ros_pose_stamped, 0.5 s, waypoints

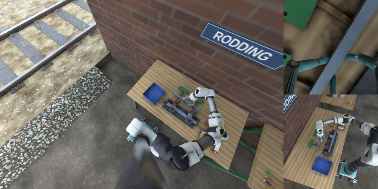R 616 -197 31, 0 0 -100, -100 0 0, 43, tips 0 -12 202, 28 22 200, -28 22 200. Base. Camera 24 25 1119, 28 22 -93, 61 -79 -1
pose: {position: {x: 0.6163, y: -0.1968, z: 0.0311}, orientation: {x: -0.707, y: 0.707, z: 0.000, w: 0.000}}
gripper: {position: 0.0427}
thumb: {thumb_x: 0.0000, thumb_y: -0.0122, thumb_z: 0.2023}
index: {index_x: 0.0276, index_y: 0.0224, index_z: 0.2001}
middle: {middle_x: -0.0276, middle_y: 0.0224, middle_z: 0.2002}
base: {forward: 0.0000, left: 0.0000, turn_left: 0.000}

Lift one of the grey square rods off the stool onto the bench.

pose: {position: {x: 0.6164, y: -0.1967, z: 0.0317}, orientation: {x: -0.707, y: 0.707, z: 0.000, w: 0.000}}
gripper: {position: 0.0678}
thumb: {thumb_x: 0.0000, thumb_y: -0.0304, thumb_z: 0.2003}
index: {index_x: 0.0400, index_y: 0.0251, index_z: 0.2001}
middle: {middle_x: -0.0396, middle_y: 0.0246, middle_z: 0.2001}
base: {forward: -0.0001, left: 0.0001, turn_left: 0.000}
